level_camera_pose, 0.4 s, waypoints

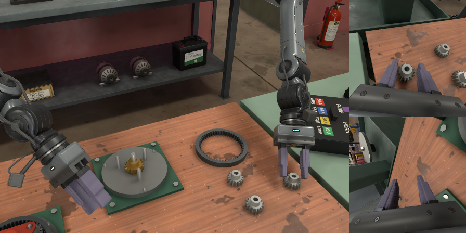R -156 529 420, 62 67 -41, -63 73 25, 42. L 308 620 586, -9 59 -80, -99 0 11, 42. Base. Camera 658, 0 60 80, 100 0 0
R461632355562567459437573525042 L577655396491559420401500511042 B500500500

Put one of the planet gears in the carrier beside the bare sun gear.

L577656397491559420401500510018
